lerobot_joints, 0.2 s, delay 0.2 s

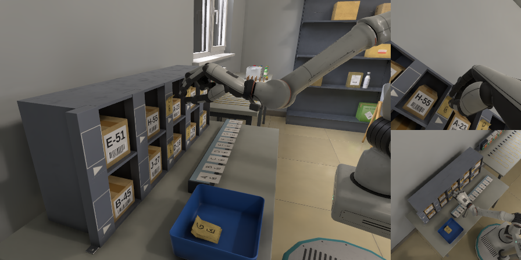R joints -30 0 128 40 -53 -6, 676 272 308, 83 17 -54, 53 11 84, 4, tips 22 54 177, 33 79 178, 9 79 178, -14 57 94, -31 55 85. Torso joints 378. Base. Camera 249 925 485, 48 -80 -36, -85 -52 1
{"j1.pos": -29.7, "j2.pos": 0.5, "j3.pos": 127.7, "j4.pos": 39.9, "j5.pos": -53.5, "j6.pos": -6.1, "grip.pos": 3, "thumb_x.pos": 21.6, "thumb_y.pos": 54.1, "thumb_z.pos": 176.6, "index_x.pos": 33.2, "index_y.pos": 79.5, "index_z.pos": 178.4, "middle_x.pos": 8.9, "middle_y.pos": 79.1, "middle_z.pos": 177.6, "ring_x.pos": -14.0, "ring_y.pos": 57.2, "ring_z.pos": 93.5, "little_x.pos": -30.6, "little_y.pos": 55.1, "little_z.pos": 84.9, "t1.pos": 377.6, "forward.pos": 0.0, "left.pos": 0.0, "turn_left.pos": 0.0}

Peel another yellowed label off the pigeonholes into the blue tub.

{"j1.pos": -26.1, "j2.pos": 4.3, "j3.pos": 122.9, "j4.pos": 35.5, "j5.pos": -52.1, "j6.pos": -3.7, "grip.pos": 3, "thumb_x.pos": 21.6, "thumb_y.pos": 53.8, "thumb_z.pos": 176.7, "index_x.pos": 33.3, "index_y.pos": 79.4, "index_z.pos": 178.4, "middle_x.pos": 8.9, "middle_y.pos": 78.5, "middle_z.pos": 177.8, "ring_x.pos": -14.1, "ring_y.pos": 57.3, "ring_z.pos": 93.6, "little_x.pos": -30.4, "little_y.pos": 55.0, "little_z.pos": 85.0, "t1.pos": 377.5, "forward.pos": 0.0, "left.pos": 0.0, "turn_left.pos": 0.0}
